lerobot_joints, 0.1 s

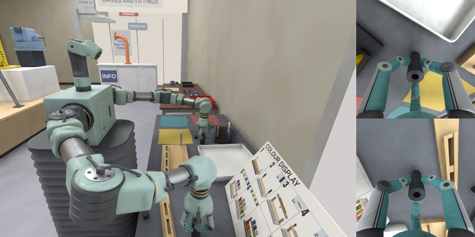R joints 89 58 -102 96 -119 92 51, 498 -367 55, 0 0 -100, -77 64 0, 24, tips 0 -18 146, 18 11 146, -18 10 146. L joints 81 31 -85 56 -129 103 -127, 635 286 55, 0 0 -100, -50 -87 0, 24, tips 0 18 146, 17 -10 146, -18 -11 146. Torso joints 341. Base. Camera 406 -779 617, 5 93 -37, 100 -5 1
{"right_j1.pos": 89.2, "right_j2.pos": 57.8, "right_j3.pos": -102.0, "right_j4.pos": 95.7, "right_j5.pos": -119.4, "right_j6.pos": 92.0, "right_j7.pos": 50.7, "right_grip.pos": 17, "right_thumb_x.pos": 0.0, "right_thumb_y.pos": -18.5, "right_thumb_z.pos": 145.7, "right_index_x.pos": 17.7, "right_index_y.pos": 11.0, "right_index_z.pos": 146.0, "right_middle_x.pos": -18.2, "right_middle_y.pos": 10.2, "right_middle_z.pos": 145.6, "left_j1.pos": 81.3, "left_j2.pos": 30.7, "left_j3.pos": -85.3, "left_j4.pos": 55.9, "left_j5.pos": -128.8, "left_j6.pos": 103.5, "left_j7.pos": -127.1, "left_grip.pos": 17, "left_thumb_x.pos": 0.0, "left_thumb_y.pos": 18.4, "left_thumb_z.pos": 146.1, "left_index_x.pos": 17.5, "left_index_y.pos": -9.6, "left_index_z.pos": 145.7, "left_middle_x.pos": -18.3, "left_middle_y.pos": -11.2, "left_middle_z.pos": 146.2, "t1.pos": 340.8, "forward.pos": 0.0, "left.pos": 0.0, "turn_left.pos": 0.0}

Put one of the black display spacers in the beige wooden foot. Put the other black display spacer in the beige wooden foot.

{"right_j1.pos": 89.2, "right_j2.pos": 57.8, "right_j3.pos": -102.0, "right_j4.pos": 95.7, "right_j5.pos": -119.4, "right_j6.pos": 92.0, "right_j7.pos": 50.7, "right_grip.pos": 7, "right_thumb_x.pos": 0.0, "right_thumb_y.pos": -1.5, "right_thumb_z.pos": 137.1, "right_index_x.pos": -4.2, "right_index_y.pos": -2.2, "right_index_z.pos": 132.0, "right_middle_x.pos": 4.1, "right_middle_y.pos": -2.4, "right_middle_z.pos": 132.2, "left_j1.pos": 81.3, "left_j2.pos": 30.7, "left_j3.pos": -85.3, "left_j4.pos": 55.9, "left_j5.pos": -128.9, "left_j6.pos": 103.5, "left_j7.pos": -127.0, "left_grip.pos": 6, "left_thumb_x.pos": 0.0, "left_thumb_y.pos": 0.6, "left_thumb_z.pos": 137.3, "left_index_x.pos": -4.1, "left_index_y.pos": 1.9, "left_index_z.pos": 133.3, "left_middle_x.pos": 4.3, "left_middle_y.pos": 3.0, "left_middle_z.pos": 132.3, "t1.pos": 340.8, "forward.pos": 0.0, "left.pos": 0.0, "turn_left.pos": 0.0}
